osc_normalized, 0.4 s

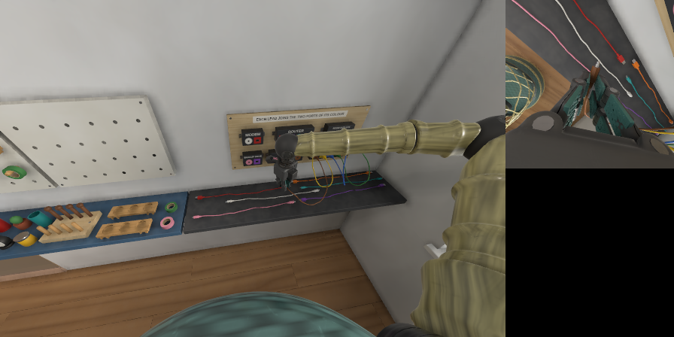R 638 -215 897, 19 -10 -98, 52 -83 19, 12. Base. Camera 134 -12 1433, 76 -10 -65, -13 -99 0

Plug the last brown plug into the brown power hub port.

[0.084, -0.382, 0.208, -0.082, -0.095, -0.433, 1.00, 0.000, 0.000, 0.000]
